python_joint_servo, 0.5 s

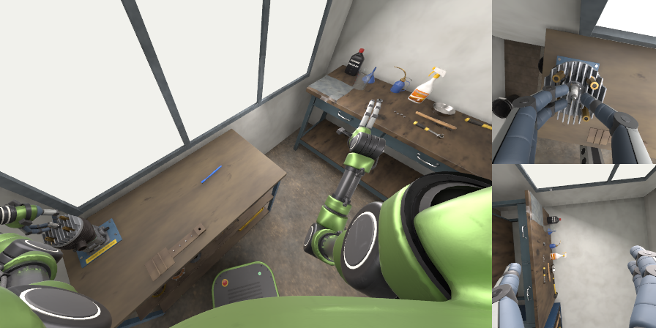R joints 40 10 121 0 -80 0, 547 -612 536, 77 -64 0, 0 0 100, 126, tips 0 -87 139, 12 86 140, -12 85 140. L joints 58 49 40 36 -99 68, 484 736 292, 5 10 -99, 57 -82 -5, 18, tips 0 18 146, 12 -17 147, -12 -17 146. Torso joints 834. Base. Camera 104 -14 1029, 56 -13 -82, -22 -98 0
right.servo_j([0.705, 0.169, 2.111, 0.007, -1.404, -0.006])
right.gripper.move(0.126)
right.move_thumb(0.000, -0.087, 0.139)
right.move_index(0.012, 0.086, 0.140)
right.move_middle(-0.012, 0.085, 0.140)
left.servo_j([1.004, 0.864, 0.696, 0.637, -1.722, 1.187])
left.gripper.move(0.018)
left.move_thumb(0.000, 0.018, 0.146)
left.move_index(0.012, -0.017, 0.147)
left.move_middle(-0.012, -0.017, 0.146)
torso.move(0.834)
base.move(0.000, 0.000, 0.000)

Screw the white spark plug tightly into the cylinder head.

right.move_index(0.012, 0.087, 0.139)
right.move_middle(-0.012, 0.086, 0.139)
left.servo_j([0.969, 0.644, 1.082, 0.479, -1.210, 2.354])
left.move_thumb(0.000, 0.019, 0.146)
left.move_middle(-0.012, -0.016, 0.147)
